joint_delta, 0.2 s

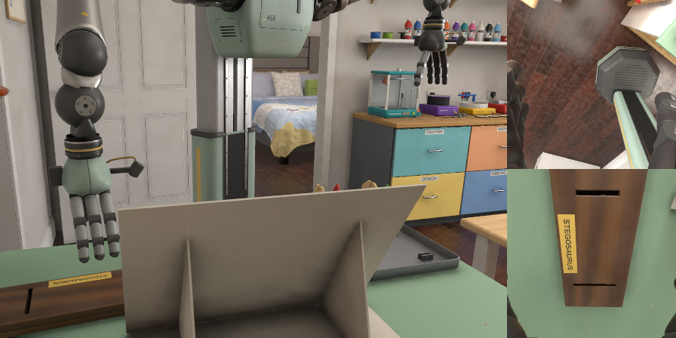R joints 94 92 -131 77 -54 8 96, 289 -697 125, 0 0 -100, 94 -33 0, 126, tips 0 -92 134, 23 91 136, 0 91 136, -23 91 136. L joints 132 64 -129 123 -81 14 -126, 424 349 371, 0 0 -100, 0 -100 0, 126, tips 0 76 145, 23 -74 147, 0 -74 147, -23 -74 147. Torso joints 841. Base. Camera 1003 -1040 439, -67 70 -25, 72 69 1

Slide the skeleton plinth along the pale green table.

R458466465439568553552500t500500499i500500500m500500500r500500500 L500500500500500500500500 B500500500
